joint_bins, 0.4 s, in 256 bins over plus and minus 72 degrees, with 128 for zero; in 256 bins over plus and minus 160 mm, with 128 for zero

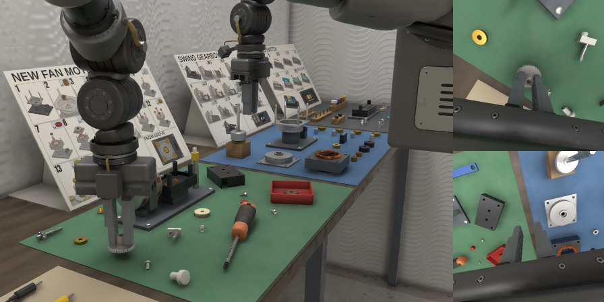R joints 114 33 -119 108 -69 14 -15, 511 -255 152, 0 0 -100, -4 -100 0, 19. L joints 103 29 -127 106 -58 3 98, 501 242 35, 0 0 -100, -92 -39 0, 13. Torso joints 749. Base. Camera 57 739 345, 45 -85 -26, -89 -46 -1

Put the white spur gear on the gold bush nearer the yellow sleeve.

128 128 128 128 128 128 128 45 141 131 134 134 119 140 131 0 128 128 128 128
